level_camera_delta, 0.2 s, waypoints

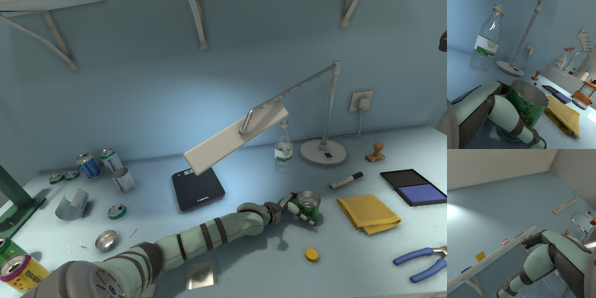R 170 15 149, -51 -13 85, 83 -33 45, 81, tips 13 -10 103, 18 89 104, 3 90 105. L 196 536 417, 92 30 -26, -27 0 -96, 81, tips 13 10 103, 18 -89 104, 3 -90 105. Camera 565, -8 56 83, 99 14 0

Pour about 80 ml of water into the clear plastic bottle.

R500500500500500500500 L499499499t500500500i500500500m500500500
